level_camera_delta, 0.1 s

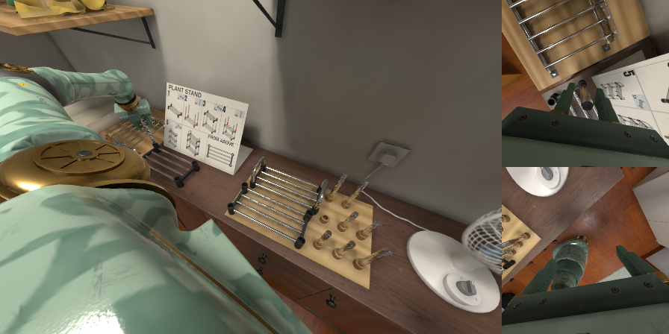R 433 327 -123, -1 100 0, 56 0 -83, 110. L -464 432 622, -10 96 26, 93 -1 36, 39. Base. Head 46 49. Camera 1379, 0 75 66, 100 0 0

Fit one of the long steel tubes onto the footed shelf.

R500500500 L500499500 B500500500
